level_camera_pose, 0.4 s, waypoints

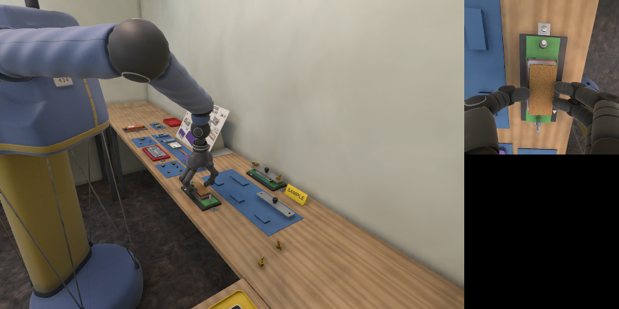R -109 579 930, -1 100 0, -82 -1 -58, 38, tips 0 -31 158, 15 30 160, -15 30 160. Base. Camera 1422, 2 41 91, 100 -5 0
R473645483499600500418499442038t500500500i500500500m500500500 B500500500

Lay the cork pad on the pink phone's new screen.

R473645483499600500418499442023t500504498i500497499m500497499
